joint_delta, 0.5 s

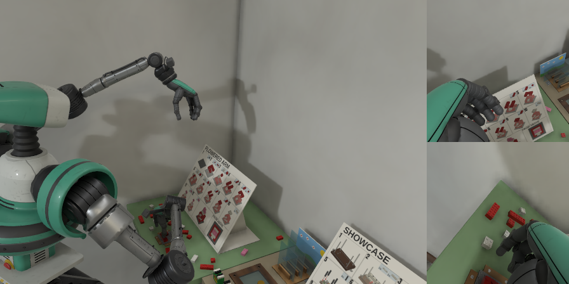R joints 21 48 -35 112 65 -56 -26, 429 -122 31, 4 7 -100, 48 87 7, 37, tips 15 11 124, 15 83 126, 6 44 74, -10 41 66, -21 39 59. L joints 125 -11 -81 36 111 -79 26, 508 -196 500, -27 -22 -94, -82 57 10, 45, tips 15 -17 124, 21 -77 125, 4 -77 125, -13 -77 122, -28 -80 109. Torso joints 267. Base. Camera -427 -862 878, 79 47 -38, 52 -85 3

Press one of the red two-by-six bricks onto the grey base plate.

R529463488468498497493501t500500501i500500500m500500500r500500499l501500499 L501496500494500499498501t500500500i500500500m500500500l500500500 B500500500
